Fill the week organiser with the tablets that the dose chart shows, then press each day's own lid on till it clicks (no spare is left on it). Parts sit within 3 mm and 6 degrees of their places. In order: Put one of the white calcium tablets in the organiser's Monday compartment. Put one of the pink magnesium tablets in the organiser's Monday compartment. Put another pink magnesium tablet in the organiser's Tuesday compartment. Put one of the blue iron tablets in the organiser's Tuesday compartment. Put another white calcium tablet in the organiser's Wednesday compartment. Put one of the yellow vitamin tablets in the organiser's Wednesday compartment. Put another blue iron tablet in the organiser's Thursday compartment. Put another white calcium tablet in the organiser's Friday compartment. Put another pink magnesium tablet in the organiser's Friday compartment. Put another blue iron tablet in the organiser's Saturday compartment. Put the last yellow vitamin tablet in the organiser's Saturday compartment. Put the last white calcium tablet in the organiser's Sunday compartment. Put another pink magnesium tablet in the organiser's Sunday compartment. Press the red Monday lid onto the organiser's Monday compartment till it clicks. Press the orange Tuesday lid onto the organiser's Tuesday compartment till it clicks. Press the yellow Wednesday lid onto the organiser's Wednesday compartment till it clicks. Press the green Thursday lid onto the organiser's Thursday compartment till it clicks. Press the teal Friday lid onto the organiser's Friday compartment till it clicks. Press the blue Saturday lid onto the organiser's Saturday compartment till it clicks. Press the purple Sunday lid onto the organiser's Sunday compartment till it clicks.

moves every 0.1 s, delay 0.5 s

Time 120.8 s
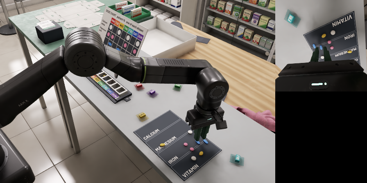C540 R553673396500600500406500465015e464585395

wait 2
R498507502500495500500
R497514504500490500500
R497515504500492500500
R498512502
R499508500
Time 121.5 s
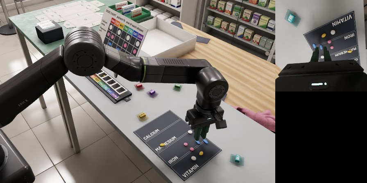C540 R553672396500600500406500465015e464585395

R499505500
hold
hold
R499499500500500500493
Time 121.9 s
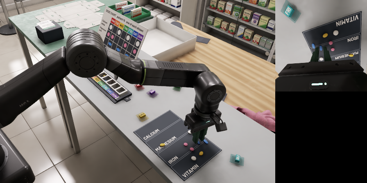C540 R552679397500600500410500456015e465587396

hold
hold
hold
R498499500500500500497
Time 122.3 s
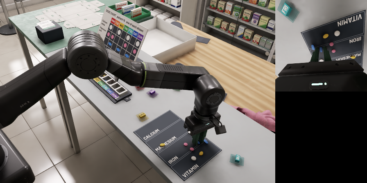C540 R552680397500600500410500456015e465588396

hold
R499499500
hold
hold
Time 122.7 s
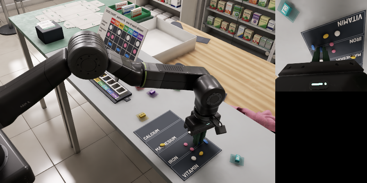C540 R552680397500600500410500456009e465588396

R498489501
R496479504
R487474517500499499500
R478478531500498500500
R470485540500497500500
R467494544500497500500
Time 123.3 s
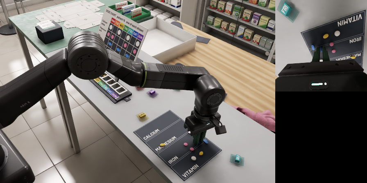C540 R552679398499600500410499456008e465587396

R466498545500497500500
R465500545500496500500
R464499544500496500500
R463499543501497500500
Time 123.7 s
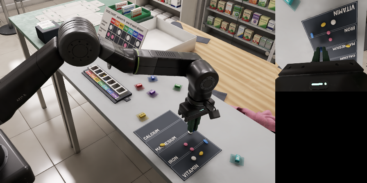C540 R544670409500600500411500454008e458577402

R463499542501497500500
R462499541500497500500
R461499541500496500500
R459499539500496501500
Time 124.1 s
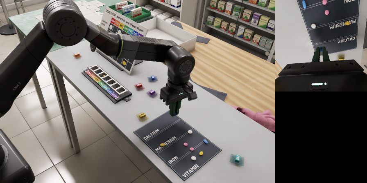C540 R529670428500600500414500449008e449569411

R458498537500497500500
R456499536500497500500
R455499534501496500500
R453500531500496501500
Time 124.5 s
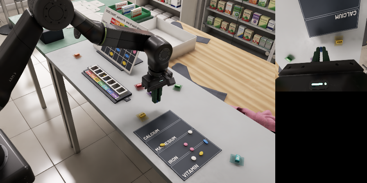C540 R513670446500600500416500445008e439563419

R452500527500497500500
R452503522500498500500
R464509514
R479514506
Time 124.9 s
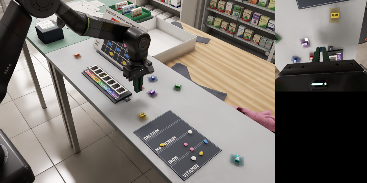C540 R495670462500600500419500441008e428558426

R492510501
hold
R499499499
hold
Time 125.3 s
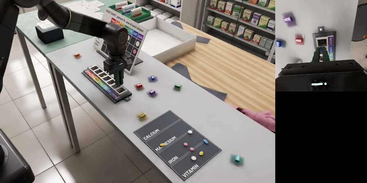C540 R476672472501600500421500438008e418554431

R499499500500499500506
hold
hold
hold
R501498498
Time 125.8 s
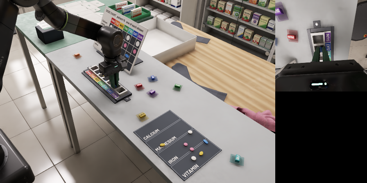C540 R474675472500600500421500438008e417554432

R504492492501499500500
R509485483501496500508
R517487470500490500500
R524493460500483500500
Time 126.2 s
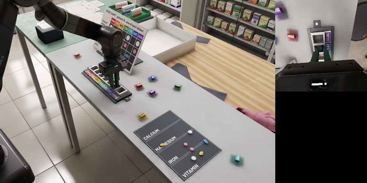C540 R474675472500600500422500438014e417554432

R527498456500479500500
R527499455500477500500
R526499455500476500500
R527499455500476500500
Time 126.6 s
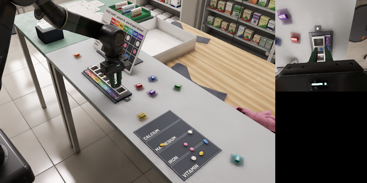C540 R478670465500600500427500432022e418552427

R527499456500476499500
R526500456499476499500
R526500456499477500500
R526500456500477500500
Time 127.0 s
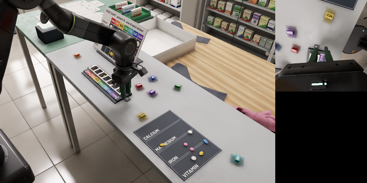C540 R490670446500600501453500412022e425551418

R526499456500476500500
R526499456500476499500
R526499456499477499500
R525501456499478500500
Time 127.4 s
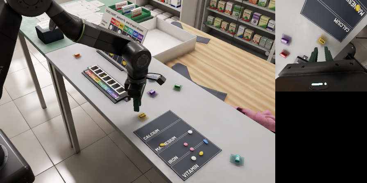C540 R502670427500600500487500401022e433552409

R523504462500484500500
R518507469500490500500
R510504482
R502501494
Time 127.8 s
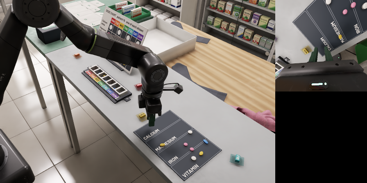C540 R514670408500600500521500402022e440555400

hold
R498499501500500499500
hold
hold
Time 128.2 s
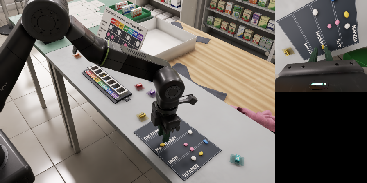C540 R522673395499600501538501407022e447560394

R497506499500509500500
R495513499500517500500
R496515499500513500500
R498512500
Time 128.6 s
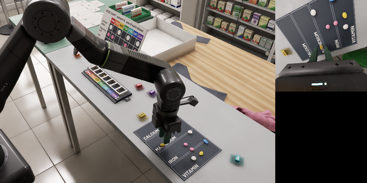C540 R522673395500600500538500407022e446560394

R498508500
R498505500500500500487
R499502500
hold
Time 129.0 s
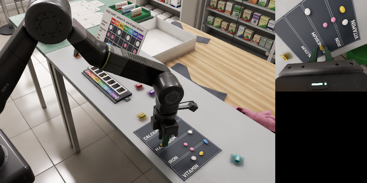C540 R521677395500600500523500403022e448561394

hold
R499499500500500500497
hold
hold
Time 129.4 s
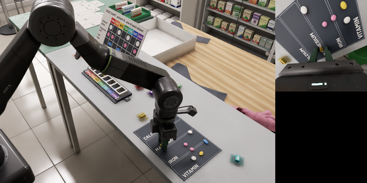C540 R521680395500600500522500402021e449563395

R498489500
R496480503500501499500
R487475514500505499500
R476478526500510500500
R469485535500515500500
R466494540500519501500
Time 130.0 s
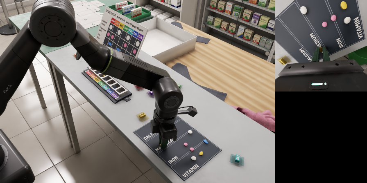C540 R521680395499600500522500402010e448562394

R466499542500520501500
R467499542500520500500
R467499543500520500500
R468499544500520500500
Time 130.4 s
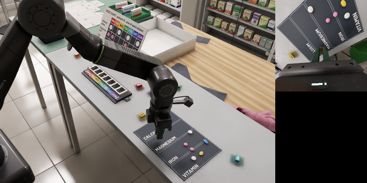C540 R514671402500600500512500401010e439554398

R469499545500520500500
R471499545501520500500
R474499546501520500500
R475499547500520500500
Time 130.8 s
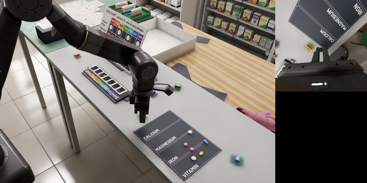C540 R500670420500600500482500402010e431550407

R478499549500520500500
R481500550501520500500
R485501550501518500500
R489504547500515500500
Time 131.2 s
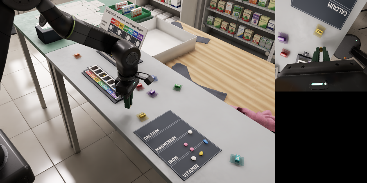C540 R487670440500600500454500411010e423549416

R495509534500510500500
R498513519
R500509507501501500500
hold
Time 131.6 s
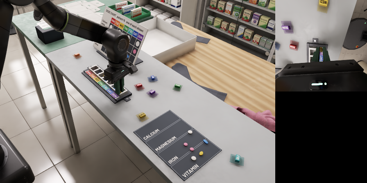C540 R478670461500600500430500429010e418551426

hold
hold
hold
hold
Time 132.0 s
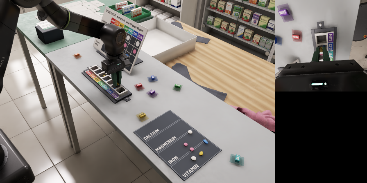C540 R476675474500600499422500438010e419556433

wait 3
R500500499500500500506
hold
hold
R499499499
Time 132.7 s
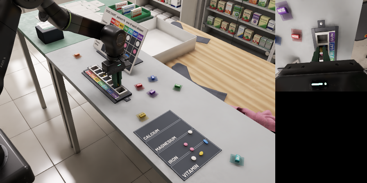C540 R477675474500600500422500438010e419556433

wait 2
R503495495
R511487489
R521485479500500500510
R531490469
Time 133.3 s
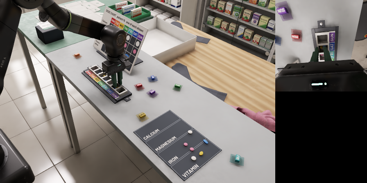C540 R477675474500600500422500438016e419556433

R538497463
R540499462
R540499462
R540499462
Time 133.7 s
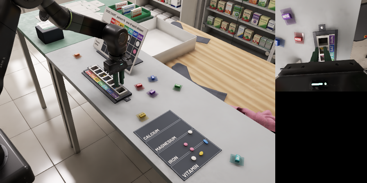C540 R481671470500600500422500438016e420555430

R540500462
R539500462
R539499462
R539499462
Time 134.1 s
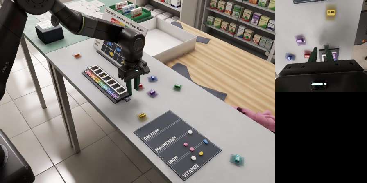C540 R499670454500600500422500438026e430557422

R539500462
R539499463
R540499463
R539500462
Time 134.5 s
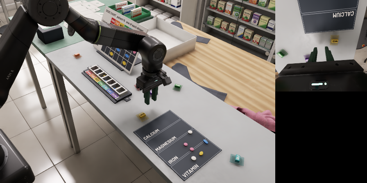C540 R516670437500600500422500438026e441562415

R536502464
R532505469
R522506479
R509503491
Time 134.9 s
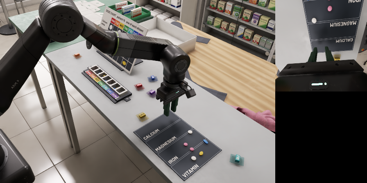C540 R534670421500600500422500438026e452571407

hold
hold
hold
hold
